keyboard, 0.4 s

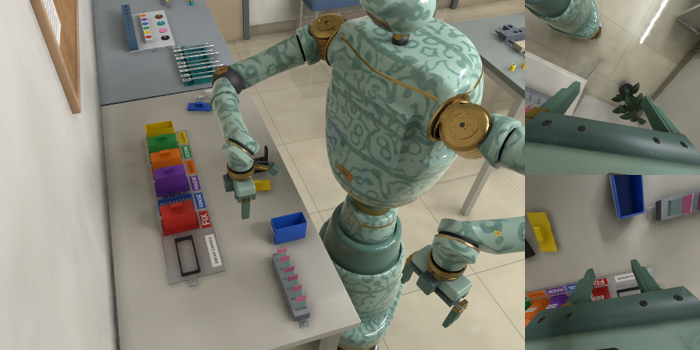R -54 919 795, -1 100 0, 29 0 -96, 64. L 352 862 480, -1 100 0, 53 1 -85, 110. Base. Camera 1039, 0 71 70, 100 0 0

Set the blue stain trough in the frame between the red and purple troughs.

R> d100 f12 s12
